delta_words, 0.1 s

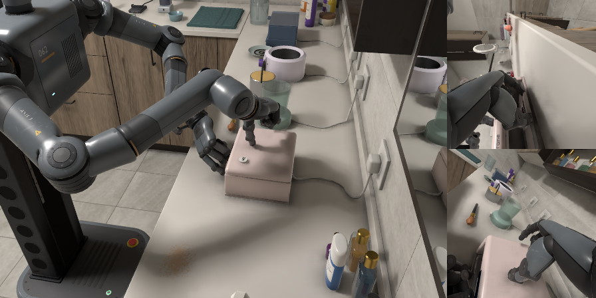R 94 570 860, 15 97 17, 61 -23 75, 46, tips 16 4 123, 27 89 125, 6 44 75, -13 40 67. L 8 657 833, 77 62 -17, 12 12 99, 27, tips 17 -16 123, 26 -75 125, 6 -45 63, -14 -43 56. Camera 1524, -1 59 81, 100 1 0

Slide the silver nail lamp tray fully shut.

R down 7 away 1 tipaway 1 open 4t503496500i500499500m500500500r500500500 L right 10 down 1 near 2 tipaway 0 close 15t506469492i497531490m500500500r500500500
